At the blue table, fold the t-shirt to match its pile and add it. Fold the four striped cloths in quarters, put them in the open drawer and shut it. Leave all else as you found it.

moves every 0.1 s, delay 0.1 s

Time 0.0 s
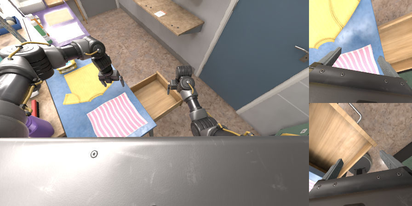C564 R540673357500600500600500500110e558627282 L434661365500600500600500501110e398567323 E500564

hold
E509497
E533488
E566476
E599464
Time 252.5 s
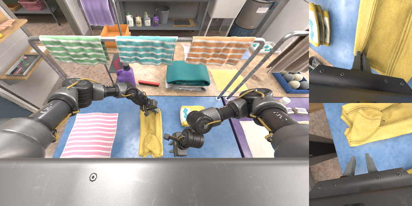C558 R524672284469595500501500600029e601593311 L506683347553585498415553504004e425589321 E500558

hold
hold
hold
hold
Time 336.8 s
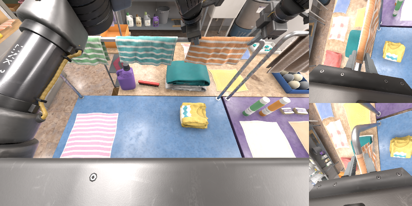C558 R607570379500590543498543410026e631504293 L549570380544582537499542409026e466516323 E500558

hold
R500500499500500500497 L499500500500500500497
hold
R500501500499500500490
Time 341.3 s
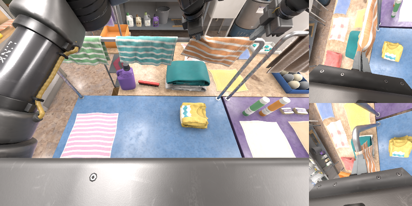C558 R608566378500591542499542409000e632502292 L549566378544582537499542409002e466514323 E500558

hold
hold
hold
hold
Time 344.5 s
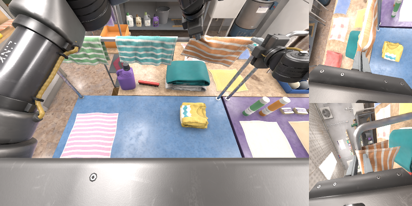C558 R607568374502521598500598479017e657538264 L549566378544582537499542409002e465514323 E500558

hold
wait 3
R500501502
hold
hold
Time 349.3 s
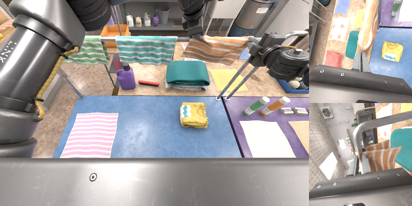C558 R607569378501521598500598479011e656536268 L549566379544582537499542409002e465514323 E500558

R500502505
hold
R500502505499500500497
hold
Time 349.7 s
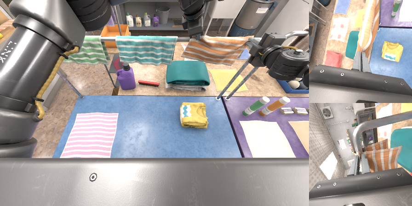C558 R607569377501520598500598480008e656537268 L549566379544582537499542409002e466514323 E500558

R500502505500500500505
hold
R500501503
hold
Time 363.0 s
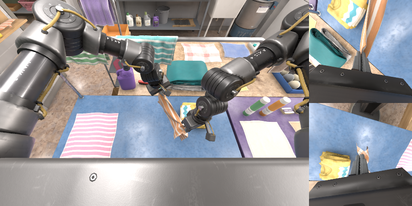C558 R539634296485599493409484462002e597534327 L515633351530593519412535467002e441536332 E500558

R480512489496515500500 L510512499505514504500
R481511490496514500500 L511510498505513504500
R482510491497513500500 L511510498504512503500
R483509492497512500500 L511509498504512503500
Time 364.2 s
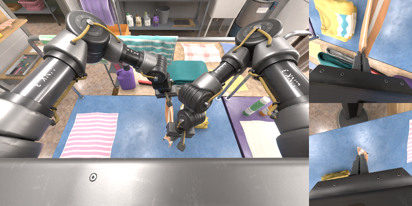C558 R524642289482598490402483503002e577546332 L524642349528594520404528506002e455541331 E500558

hold
R499500499
hold
R498502499 L498502500
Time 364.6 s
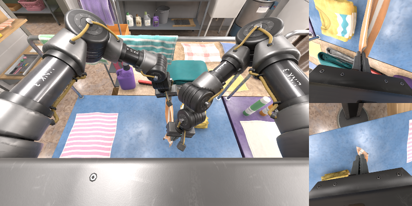C558 R523642289482598490402483503002e576545332 L524642349528594520404528506002e454540331 E500558

R495506500 L495506500499500501500
R492509500 L492509500
R490510499 L490510500
R489512499 L488512500499500500500
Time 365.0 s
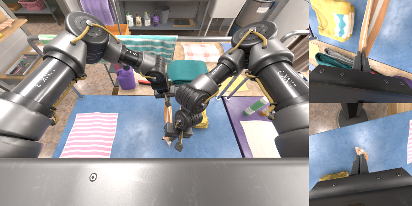C558 R521645289482598490402483503002e574547332 L522645349527594519404527506002e454542331 E500558

R488513499501500500500 L487513500
R487514500 L486514501499500501500
R486515499 L486515500499500501500
R486516499501501500500 L486516500499500501500e486518501
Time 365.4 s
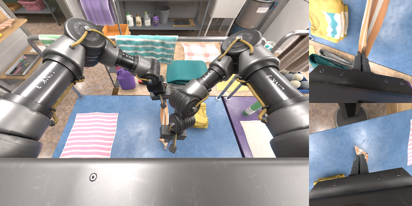C558 R516650289483598491402483503002e569553332 L517650349527595517404526506002e450545332 E500558

R485517499 L484517500499500501500e484520501
R484517500501500500500 L483518501498500501500e486517500
R483518500501500500500 L482519500498500501500
R483518500502500500500 L483518500498500501500
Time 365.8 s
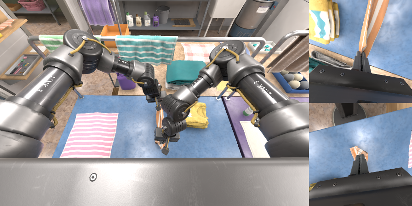C558 R510658288483598492402483503002e563560331 L510658349525596515403525505002e445553332 E500558

R483520499502500500500 L483520500498500501500e485521498
R483519499502500500500 L483519501498500501500e486520498
R482519500 L482520500498500501500e488517498
R481519500502500500500 L482518500498500501500e490513498
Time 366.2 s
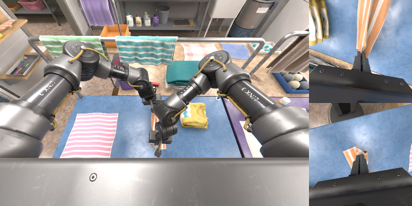C558 R503666288483598495401483502002e556568329 L503666349524596512403524504002e439560331 E500558

R482518500 L482517500498500501500
R482517500502500500500 L482517500498500502500
R482516500e491521491 L482516500e488517496
R483514500502500500500e493522490 L482514500499499502500e487517496
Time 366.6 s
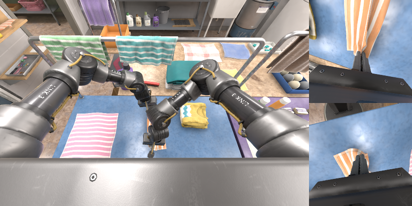C558 R495674289483599497401483502002e549574326 L496674349522597509402522504002e435565330 E500558

R483514500e494522490 L482514500498499502500
R483513500e494521490 L484513500498500502500
R484512500501500501500e494518490 L484512501
R486510500e491512492 L485510500499500502500
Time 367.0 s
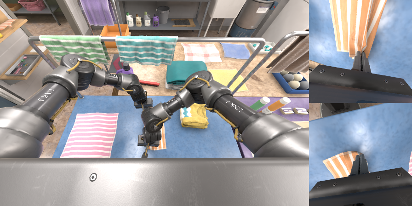C558 R488680289483599498401483502002e546583322 L489679349520598507402519502002e431570329 E500558

R486509499501500500500e492512492 L486510500
R487508499501500500500e494514491 L488509500499500501500
R489507500e496513491 L489507500499500501500
R493505500501500500500e498509494 L492505500499500501500e495506498
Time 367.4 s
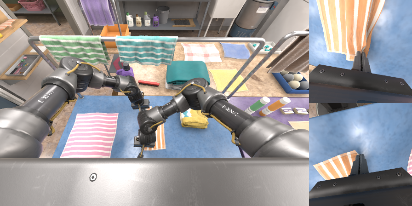C558 R482683289483599499401483501002e543589319 L483683349518598505402518502002e429573328 E500558

R497502500
hold
L500500500
hold
hold
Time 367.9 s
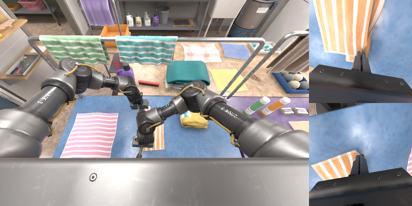C558 R481684289483599500401483501002e542591317 L482684349517598505402517502002e427574328 E500558

hold
R500500499
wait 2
R501499499 L500500500
R502494499 L502495500
R503489500 L503489500501500500500
R505485501499500500500 L505484501502500500500
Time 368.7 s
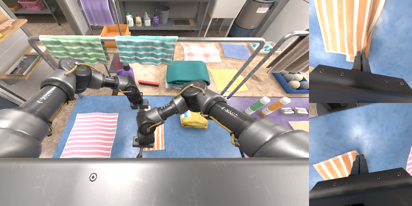C558 R482683288483599500401483501002e543591317 L482683349517598505402517502002e427574328 E500558

R506483500 L507483501502500500500
R507481500498500500500 L508481500502500500500
R509480500 L509480500
R510479500 L510479500502500500500
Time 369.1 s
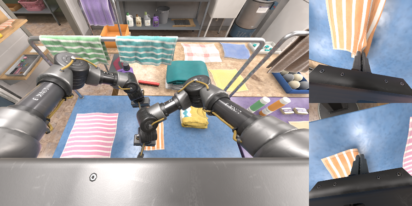C558 R484675289483598499402483501002e545587320 L485675349517598508402517502002e427569329 E500558

R511478500499500500500 L512478500502500500500
R513477499498500500500 L513476500502500500500
R514476499498500500500 L514476500502500500500
R516475499498500500500 L517474500503500499500
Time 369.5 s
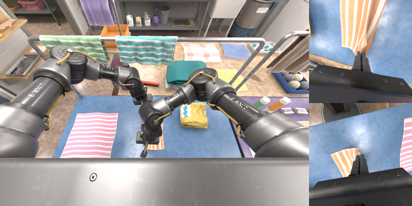C558 R489666288482598497402482502002e548581324 L490666349517598510402517503002e428563330 E500558

R517474500498500500500 L517474500503500499500
R519474500498500500500 L519474500502500499500
R521475499498500500500 L521475500502501499500
R522478499498500500500e519479508 L522478500502501499500e515484503
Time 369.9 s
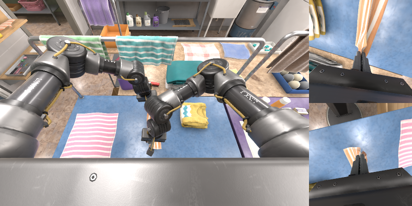C558 R496655289482598495402482502002e555573327 L497656349519597513402519503002e431557332 E500558

R523481499498500500500 L523481499503500499500
R523486499498500499500 L523486500
R523490499498500499500 L523490500502500499500
R523493500498500500500 L523493500502500499500
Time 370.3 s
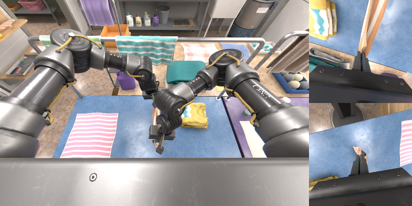C558 R506648288483598492402483503002e562566330 L506649349520597516402520504002e438552332 E500558

R523494500 L523494500
R524496500499500500500 L524495500502500500500
R523497499 L524496500
R522498499 L522498500502500500500
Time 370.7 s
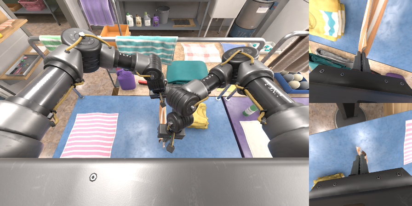C558 R515646288482598491402482503002e573564330 L516646349521596518402520505002e446551332 E500558

R520498499499500500500 L519498500
R518499500 L517499500
R515500500 L515499500501500500500
R509500499 L510500499
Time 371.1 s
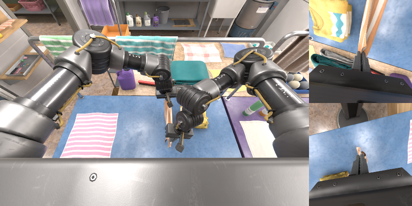C558 R523646288482598490402482503002e583564329 L524646349521596520402520505002e454552331 E500558

hold
hold
hold
hold
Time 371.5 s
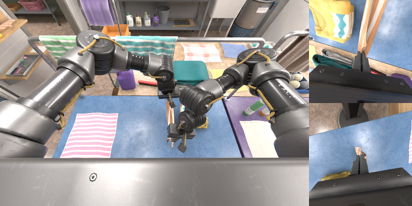C558 R525646288482598490402482503002e585564329 L525646349521596520402520505002e456552330 E500558

hold
hold
hold
hold
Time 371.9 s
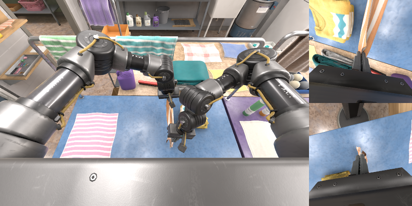C558 R525646288482598490402482503002e585564329 L525646349521596520402520505002e456552330 E500558

hold
hold
hold
hold
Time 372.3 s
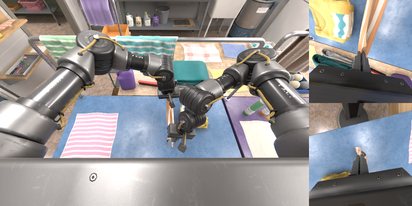C558 R525646288482598490402482503002e586564329 L525646349521596520402520505002e456552330 E500558

hold
hold
hold
hold
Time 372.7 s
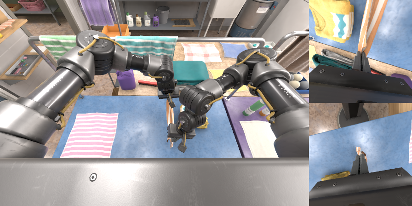C558 R525646288482598490402482503002e585564329 L525646349521596520402520505002e456552330 E500558

hold
hold
hold
hold
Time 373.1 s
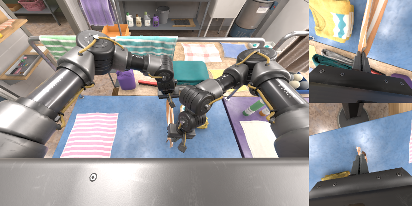C558 R525646288482598490402482503002e585564329 L525646349521596520402520505002e456552330 E500558

hold
hold
hold
hold
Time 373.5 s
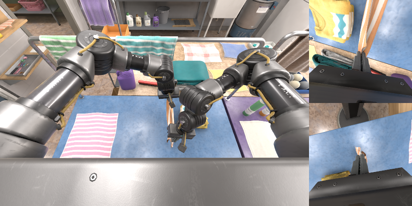C558 R525646288482598490402482503002e585564329 L525646349521596520402520505002e456552330 E500558

hold
hold
hold
R499505500 L498504500
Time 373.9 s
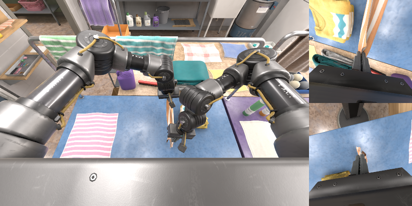C558 R525646288482598490402482503002e585564329 L525646349521596520402520505002e456552330 E500558

R497510501 L497509500499500500500
R495513501 L495513500
R494513501501500500500 L494514500499500499500
R493514500 L492514500499500499500
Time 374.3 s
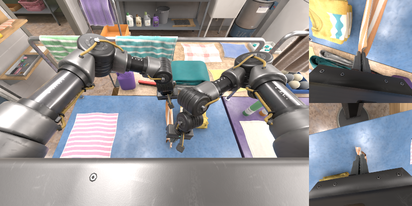C558 R523650289482598490402483503002e585567328 L524649349521596519402520505002e455554330 E500558

R491514501501500500500 L491514500498500500500e495507500
R490514501501500500500 L490514500e496505500
R489513500 L489513500499500500500
R486512500501500500500 L486513499499500500500
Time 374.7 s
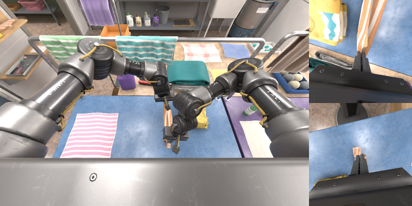C558 R520655289483598491402483503002e582572327 L520655349521596517402521505002e453557330 E500558

R483512500 L483512500498500500500
R480512500501500500500 L480511500
R478511500e477506500 L478511500498500500500
R477511500501500500500e476506500 L478511499
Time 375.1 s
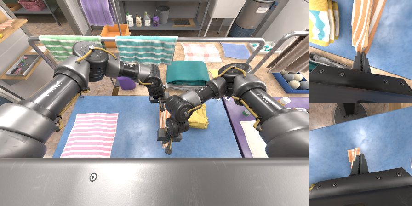C558 R513660289483598492402483502002e576577326 L513660349521597515402521504002e448560331 E500558

R478511501501500500500 L478512500498500500500
R478511500501500501500 L478512500
R478512500502500502500 L478512500499500500500
R478512500 L477512500499500500500
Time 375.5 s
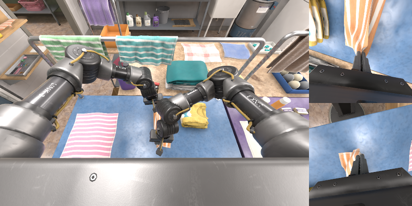C558 R503665289482598493402482502002e566580326 L504665349521597513402521504002e440563331 E500558

R477512500 L477512500
R477511500501501501500 L477512500499500500500
R477511500502501502500 L477512500498500500500
R478511499502500502500 L478511500
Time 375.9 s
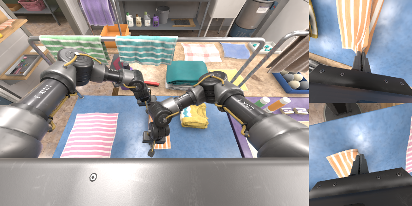C558 R494670289481598495402481502002e559585324 L495670349521597511402521503002e432566330 E500558

R479512500 L479511500
R479511500501500502500 L479511500499500501500
R479511500502500502500 L479512500
R480511500 L480512500498500501500e491502498
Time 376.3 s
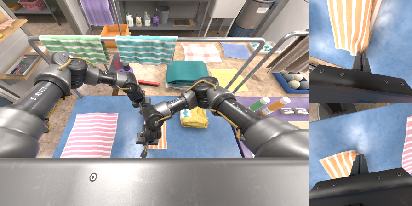C558 R485675289478598497402478502002e552589321 L486675349520597509402520503002e426568329 E500558

R481511499501500501500 L481511500498500502500
R482510500501500502500 L482509501
R483509500 L482509500
R484508500501500501500 L484508500499500501500
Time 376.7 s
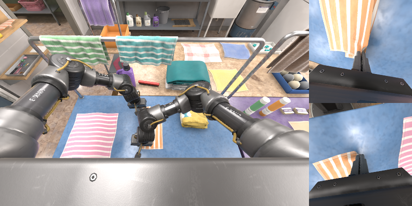C558 R477680289477597499403477501002e546592317 L478679349519598507402518503002e422570328 E500558

R485507500501500501500 L485507500e490507496
R485506499 L485506500499500501500e488509495
R487505500501500501500 L486506500499500500500e488508495
R488505500 L488505500499500500500e490505496
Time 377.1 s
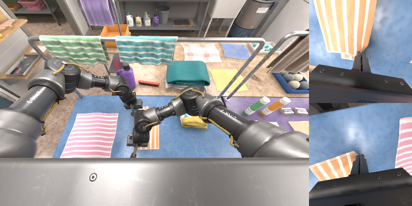C558 R471682289476597500403476501002e542594315 L472682349518598506402517502002e418572327 E500558

R490504500500500502500 L490504500
R494502500 L494503500
R498500500
L500500500
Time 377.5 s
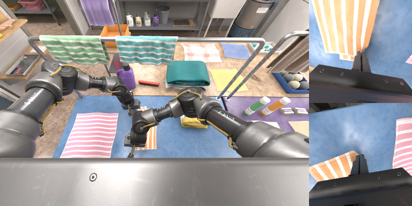C558 R468684290474597500403474501002e539595313 L468684349518598505402518502002e415574325 E500558

hold
hold
R498500500500501500518 L498500500500500500518
R497500499 L497500500
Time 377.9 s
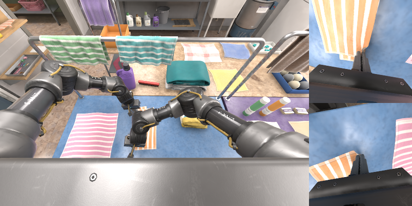C558 R467684289474597500403474501002e539595313 L468684349518598505402518502002e414574325 E500558

R497500499500500500500 L497499500
R497499500 L497499500
R497499500 L497499500
R496499500 L497499500
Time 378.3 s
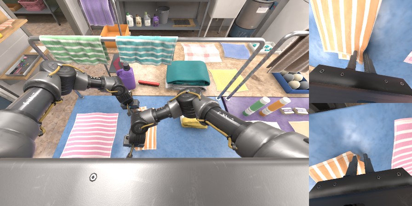C558 R466684289474597500403474501020e538595313 L467684349518598505402518502020e413574325 E500558

R490497499 L494499500500497500500
R485493500 L491498499500495499500
R490487500 L489497499500493499500
R500481500 L489495500500493499500
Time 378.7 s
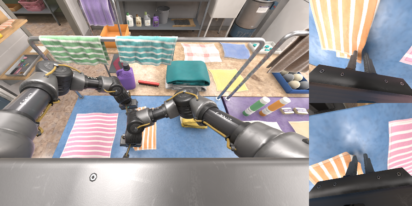C558 R462682289474597500403474501020e534594312 L464683349518598506402518498020e410573325 E500558

R511478500499504500500e507488511 L494492501499493500500
R518478501498508500500 L498488502499494500500
R523483500497511500500 L502484504500494500500
R527490499497511500500 L501482506500494499500
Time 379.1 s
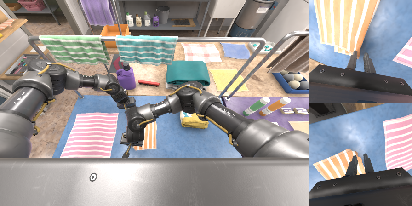C558 R467673289474597500404474509020e537590316 L462679350518598507402519488020e407571324 E500558

R530494498497512500500 L500485507500493499500
R534495499497512500500 L500488507500493499500
R538496500496512499500 L504491507500494500500
R540497500496512499510 L508492508500494500510
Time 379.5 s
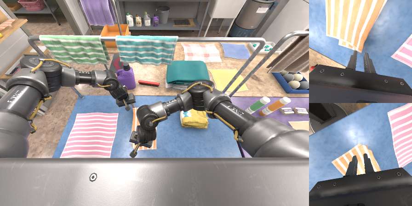C558 R480670289474596501407474526020e549591319 L462673353518598509404520479020e405568324 E500558

R540497500497512500500 L511494508500493500500
R539498499497512500500 L512494508500493499500
R537499498497512500500 L515495508500494499500
R534500498496512500500 L516496508500494499500
